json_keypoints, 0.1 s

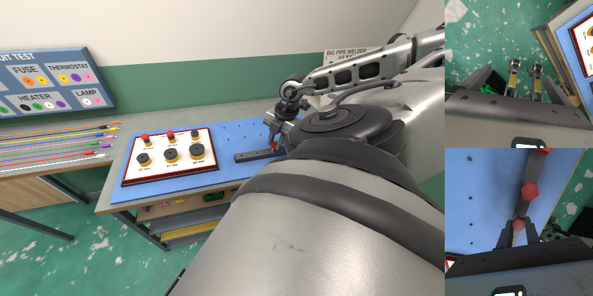R 167 -494 834, 0 0 -100, -98 21 0, 24. L 361 136 1057, 0 0 -100, 0 -100 0, 110. Base. Head -53 46. Camera 88 -65 1215, 42 -56 -72, -80 -60 0
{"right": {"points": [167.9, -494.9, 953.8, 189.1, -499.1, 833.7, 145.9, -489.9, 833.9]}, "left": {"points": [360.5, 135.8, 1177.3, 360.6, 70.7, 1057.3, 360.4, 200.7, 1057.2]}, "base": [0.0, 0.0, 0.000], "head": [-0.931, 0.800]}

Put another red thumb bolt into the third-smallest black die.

{"right": {"points": [167.9, -494.9, 953.5, 177.3, -496.5, 833.5, 157.7, -492.4, 833.6]}, "base": [-0.1, 0.0, 0.000], "head": [-0.929, 0.800]}
